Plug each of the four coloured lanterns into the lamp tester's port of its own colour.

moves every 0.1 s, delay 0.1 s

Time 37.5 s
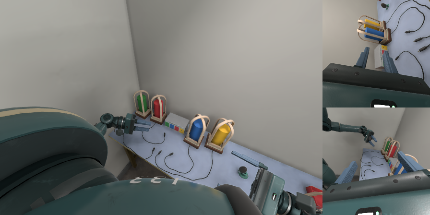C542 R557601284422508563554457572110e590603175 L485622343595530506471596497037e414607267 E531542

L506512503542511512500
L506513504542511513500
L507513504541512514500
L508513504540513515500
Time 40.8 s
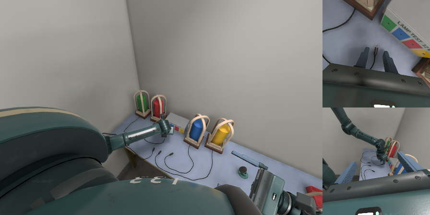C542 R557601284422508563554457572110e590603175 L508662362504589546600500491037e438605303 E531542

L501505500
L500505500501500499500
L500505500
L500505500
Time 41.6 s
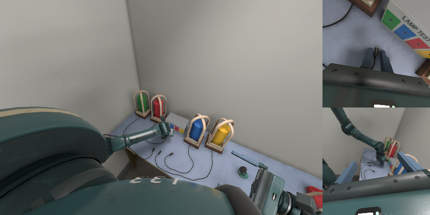C542 R557601284422508563554457572110e590603175 L508667363505588546600499491021e439605302 E531542

L500505500
L500505500
L500500500
hold
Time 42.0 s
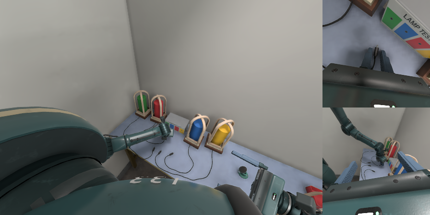C542 R557601284422508563554457572110e590603175 L508667363505588547600499491022e440606302 E531542

hold
hold
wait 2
L499500500500500500478
hold
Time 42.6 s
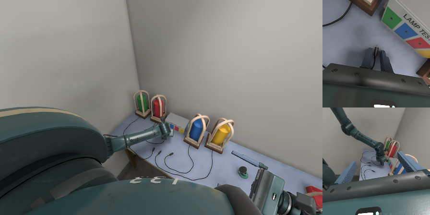C542 R557601284422508563554457572110e590603175 L508667362505588546600499491021e440606302 E531542

hold
hold
hold
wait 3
L501490500500501500500
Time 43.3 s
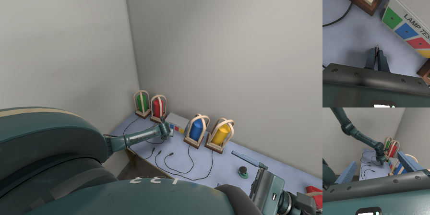C542 R557601284422508563554457572110e590603175 L508667362505588546600499491009e440605302 E531542

L503480499500503500500
L506475498500509500500
L509475496500514500500
L514477494500517500500
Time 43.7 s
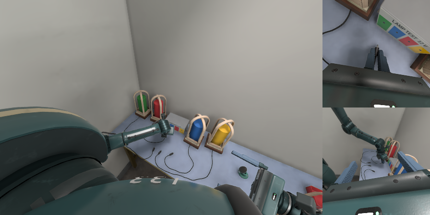C542 R557601284422508563554457572110e590603175 L510659362509588546598499482009e437604304 E531542

L520482492500517500500
L525492493500517500500
L525502495500516500500
L521510499500512499500
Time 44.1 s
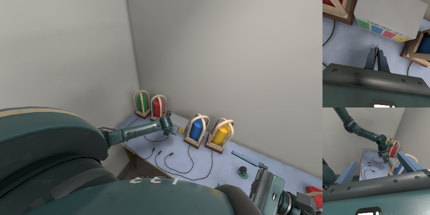C542 R557601284422508563554457572110e590603175 L519653359520588543591500458009e437601308 E531542

L515513503500508499500
L507509503
L502503501500501500500
L500500500
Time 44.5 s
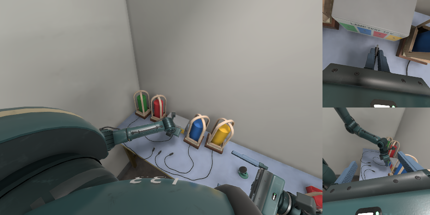C542 R557601284422508563554457572110e590603175 L524657359524588540586499449009e441601309 E531542

hold
hold
L502500503
L504500507
L505499509
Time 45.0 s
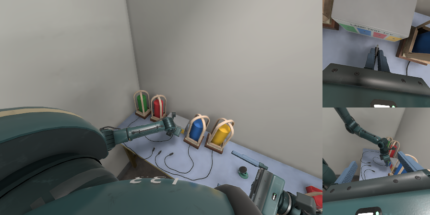C542 R557601284422508563554457572110e590603175 L524657360524588540586499449009e441601309 E531542

L505499510
L505499509
L505500508
L504500507
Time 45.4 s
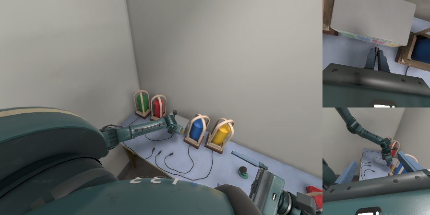C542 R557601284422508563554457572110e590603175 L526657364524588540586500449009e444600311 E531542

L503500505
L503500505
L503500507
L504499508
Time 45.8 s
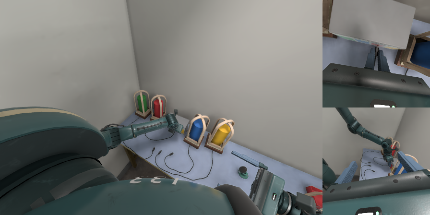C542 R557601284422508563554457572110e590603175 L528658366524589539586500449009e447600312 E531542

L505498509
hold
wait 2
L505498509
L506498511
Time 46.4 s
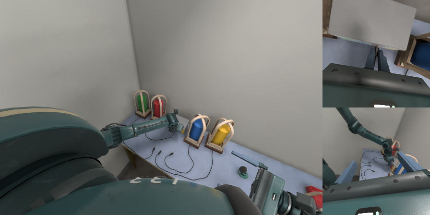C542 R558601284422508563554457572110e590603175 L528658366523589538586500449009e448600313 E531542

hold
hold
hold
L506498510
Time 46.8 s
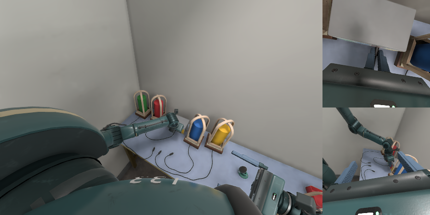C542 R558601284422508563554457572110e590603176 L528658367523590538586500449009e449599313 E531542

L506498511
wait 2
L506498511
hold
L503498506
L500499501
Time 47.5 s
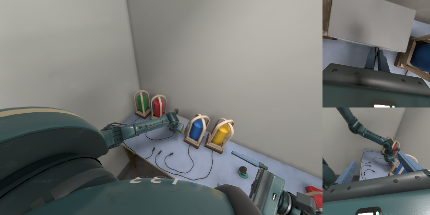C542 R558601284422508563554457572110e590603176 L529658368523590538586500449010e449599314 E531542

L500499500
hold
hold
L500498500
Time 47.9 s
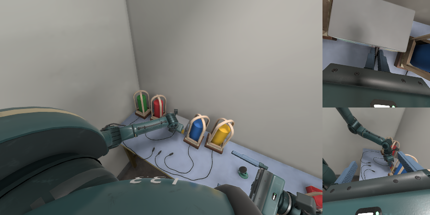C542 R557601284422508563554457572110e590603175 L528658367524588540586500449009e447600312 E531542

hold
L500500500500500500500
hold
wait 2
L500500500500500500513
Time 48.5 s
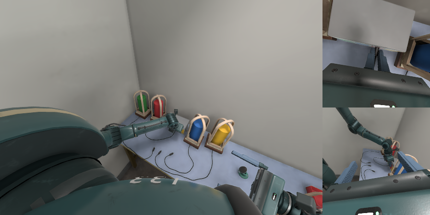C542 R557601284422508563554457572110e590603175 L528658367524589540586500449009e447600312 E531542

hold
hold
hold
L499500499
L497493495
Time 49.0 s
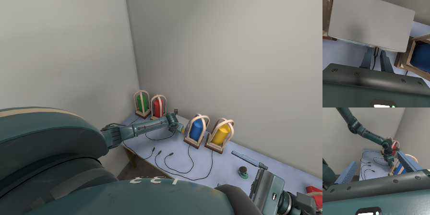C542 R557601284422508563554457572110e590603175 L528658367524588540586500449022e448600312 E531542

L495485490
L492479480500502500500
L490478470500506500515
L489484465500511500500
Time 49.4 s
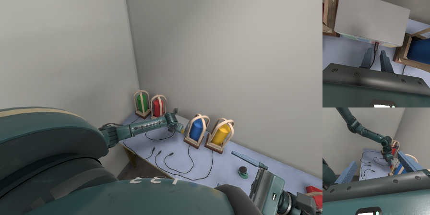C542 R557601284422508563554457572110e590603175 L526652362525588540586500448022e443599312 E531542

L491490464500515500500
L492497463499517501500
L492502463499517501500
L492507464499517500500e480497492
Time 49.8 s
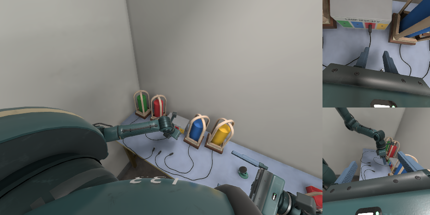C542 R557601284422508563554457572110e590603175 L522647347532588534574500432037e431597310 E531542

L493512465499517500500
L494517468500516500500
L494523471500515500500
L496524480500511500500
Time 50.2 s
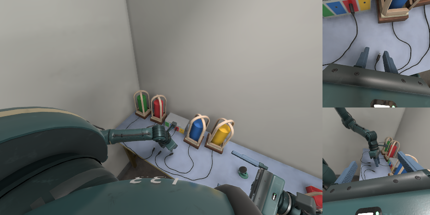C542 R557601284422508563554457572110e590603175 L519652332539589525555500416037e424596307 E531542

L498522490
L499514496500502500500
hold
hold
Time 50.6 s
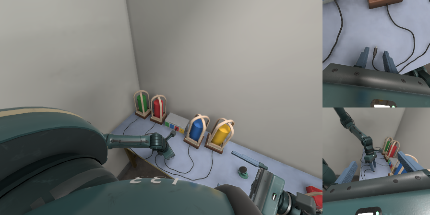C542 R557601284422508563554457572110e590603175 L518661326541589521546500411037e422597305 E531542

hold
L500507501
L500514501500499500483
L500516500
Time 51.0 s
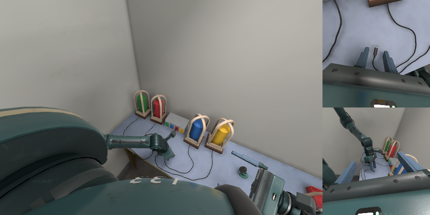C542 R557601284422508563554457572110e590603175 L518663326541589521546500411037e422597305 E531542

L500512500
L499507500
hold
hold
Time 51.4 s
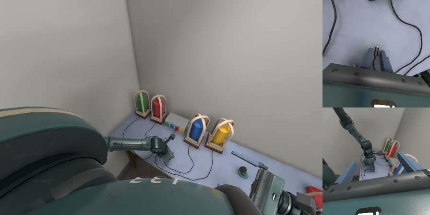C542 R557601284422508563554457572110e590603175 L518667326541589521546500411020e423598304 E531542

L501499501500500500479
hold
L500500500
hold
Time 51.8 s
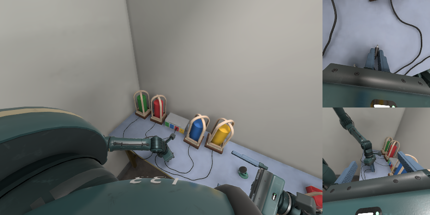C542 R557601284422508563554457572110e590603175 L518667326541589521546500411010e423598304 E531542

hold
hold
L500490502
L499479505499499500500
L497472516500493500500e496494505
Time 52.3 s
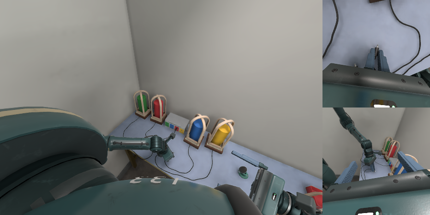C542 R557601284422508563554457572110e590603175 L518664327541589521546500411009e423598304 E531542

L494471525500487500500
L493477533500483501500
L493486538500481500500
L494495541500481500500
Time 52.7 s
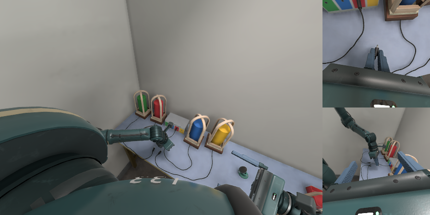C542 R557601284422508563554457572110e590603175 L515654338536589529563500422009e422595307 E531542

L495500542500482500500
L498504541500482500500
L500508539500483500500
L504509532501488500500
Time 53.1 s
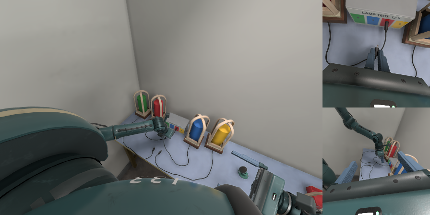C542 R557601284422508563554457572110e590603175 L514654356527589536582499442009e427596309 E531542

L507509524501494500500
L505506513
hold
hold
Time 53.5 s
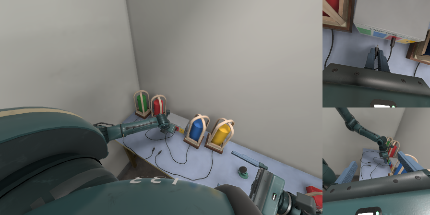C542 R557601284422508563554457572110e590603175 L515657365524589539586499449009e435597311 E531542

hold
L502500503
L504500507
L505499509
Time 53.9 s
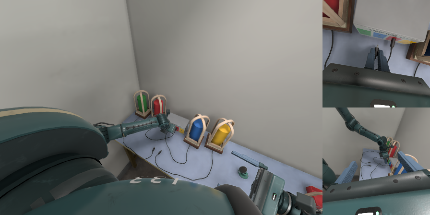C542 R557601284422508563554457572110e590603175 L516657366524589539586499449009e435597311 E531542

L505499510
L505500509e509502501
L504500508
L503500506
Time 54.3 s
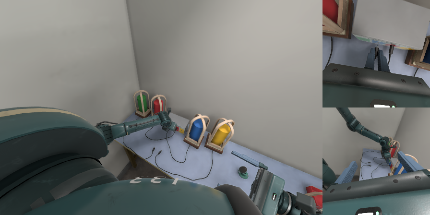C542 R557601284422508563554457572110e590603175 L518657369524589539586499449009e439597313 E531542

L503500505
L503500504
L504500505
L504500507
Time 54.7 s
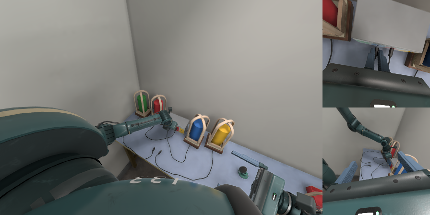C542 R557601284422508563554457572110e590603175 L519657371523589538586500449009e441597314 E531542

L505499508
L505499510
L506499511
hold
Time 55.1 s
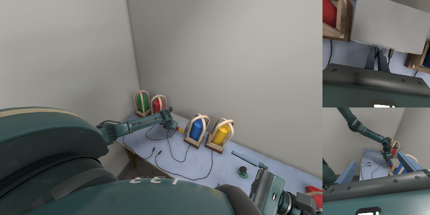C542 R558601284422508563554457572110e590603176 L520657372523590537586500449009e442597315 E531542

hold
hold
L505499510
hold
L503499504
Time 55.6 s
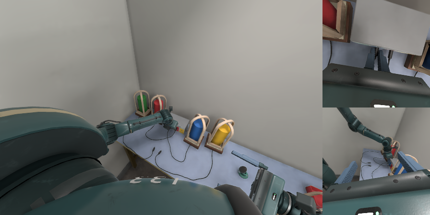C542 R558601284422508563554457572110e590603176 L520657373522590537586500449009e443597315 E531542

L500499499503499498500
L499499498
hold
hold
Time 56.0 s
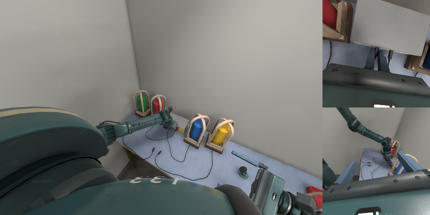C542 R557601284422508563554457572110e590603175 L519657372523589539586500450009e441597313 E531542

hold
L500500500
hold
hold
hold
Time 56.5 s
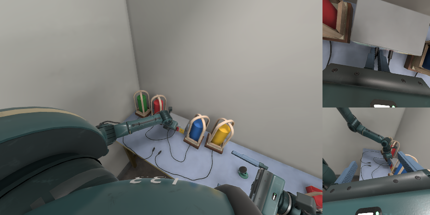C542 R557601284422508563554457572110e590603175 L520658372524589540586499449009e442597314 E531542

L499500499500500500513
hold
hold
hold
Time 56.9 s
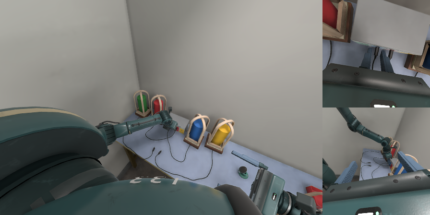C542 R557601284422508563554457572110e590603175 L519658372524589540586499449022e441597314 E531542

L500499500
L497492495
L492483488
L483478477500499500500
L475478467499498500515
